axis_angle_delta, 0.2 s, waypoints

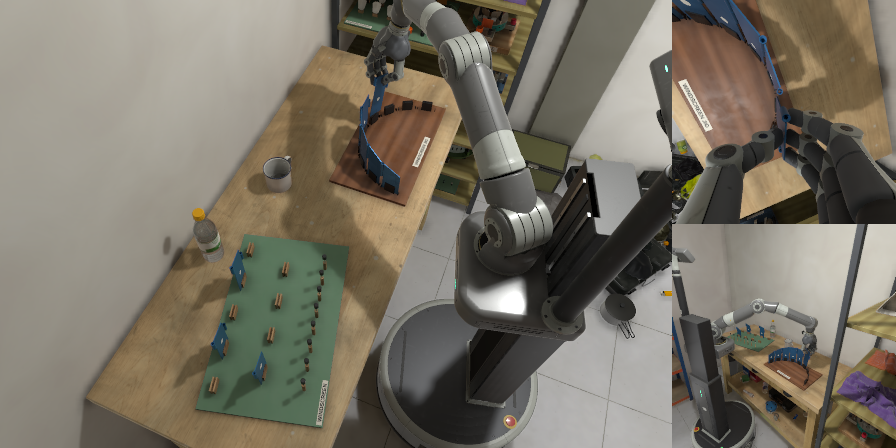R 418 -635 197, 18 5 -98, 79 -60 12, 0, tips 0 -12 175, 30 10 177, 0 8 177, -30 9 178. Base. Camera 361 697 1338, 9 -55 -83, -99 -15 0

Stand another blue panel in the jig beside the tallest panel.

position: 0.3 0.4 -2.3; rotation: -0.75 0.09 0.66 0.8; gripper: 0.0; thumb: 0.0 1.5 -0.7; index: 0.0 -0.8 -0.3; middle: 0.0 -0.7 -0.4; ring: 0.0 -0.8 -0.3
base: 0.1 0.0 0.0
